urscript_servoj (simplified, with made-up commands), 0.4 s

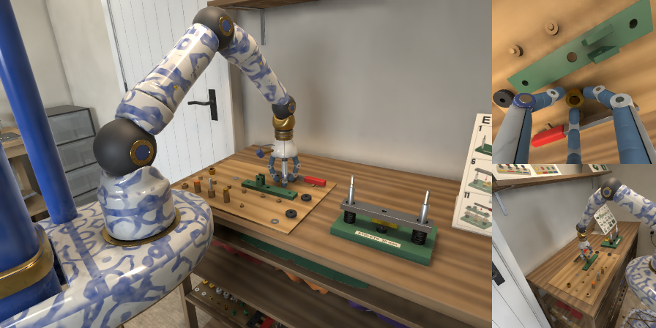R joints -12 46 -8 93 9 42 -46, 565 58 32, 0 0 -100, 70 71 0, 34, tips 0 -25 147, 22 12 147, -22 13 146. Torso joints 535. Base. Camera -104 -559 464, 59 72 -38, 76 -65 -6
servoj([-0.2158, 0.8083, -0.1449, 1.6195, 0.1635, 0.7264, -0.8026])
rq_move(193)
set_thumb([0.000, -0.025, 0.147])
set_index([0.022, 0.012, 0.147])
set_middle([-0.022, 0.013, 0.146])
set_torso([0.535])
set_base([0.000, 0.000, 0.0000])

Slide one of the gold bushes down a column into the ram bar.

rq_move(239)
set_thumb([0.000, -0.016, 0.147])
set_index([0.013, 0.008, 0.147])
set_middle([-0.016, 0.009, 0.146])
set_base([0.000, 0.000, 0.0001])
